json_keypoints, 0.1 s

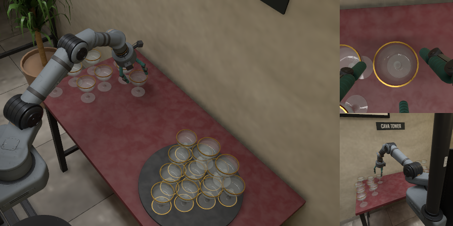R 766 225 154, 41 6 -91, 59 -78 22, 99. Base. Camera -74 -862 1416, 48 46 -75, 76 -65 8
{"arm": {"points": [716.4, 217.6, 263.1, 731.0, 271.3, 141.3, 801.0, 178.5, 166.9]}, "base": [0.0, 0.0, 0.000]}

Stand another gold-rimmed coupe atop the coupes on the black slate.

{"arm": {"points": [720.9, 218.0, 254.1, 734.7, 273.1, 132.0, 806.5, 177.9, 158.3]}, "base": [0.0, 0.2, 0.000]}
